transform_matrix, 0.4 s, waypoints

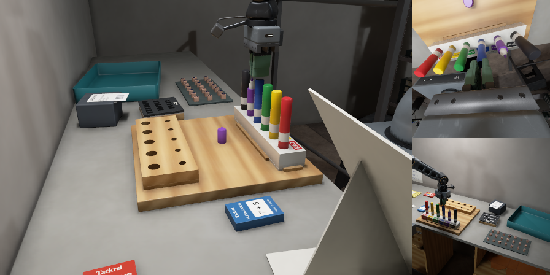R 361 -210 195, 0 0 -100, 4 -100 0, 8. Base. Camera 610 550 386, -14 -90 -42, -99 16 -2
matrix: 0.999 0.042 0.001 0.361 0.042 -0.999 0.000 -0.210 0.001 0.000 -1.000 0.195; gripper: 0.008
base: 0.000 0.000 0.000

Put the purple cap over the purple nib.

matrix: 0.983 -0.186 0.001 0.413 -0.186 -0.983 -0.001 -0.201 0.001 0.001 -1.000 0.188; gripper: 0.036
